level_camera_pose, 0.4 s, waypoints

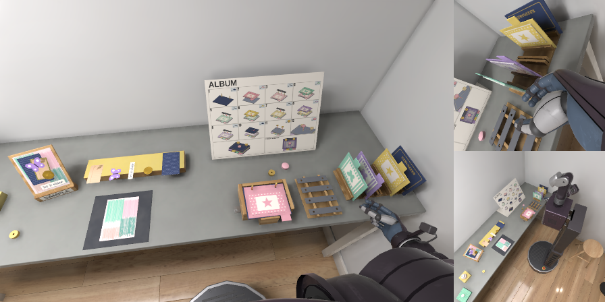R 415 639 260, -65 23 72, 72 51 48, 27, tips 12 19 105, 20 59 105, 5 59 105, -8 34 56, -18 33 51. Base. Camera 1576, 0 81 59, 100 0 0
R604660315435523572572551548027t500500500i500500500m500500500r500500500l500500500 B500500500

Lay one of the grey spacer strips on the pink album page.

R606661317428544554567524570027t500501500i500499500l501500500
